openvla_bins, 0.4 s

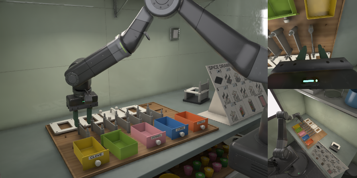R -206 134 863, -8 91 40, -85 15 -50, 40. Base. Camera 410, -3 -97 -24

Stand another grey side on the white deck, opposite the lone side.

129 158 135 128 128 128 93 128 128 128
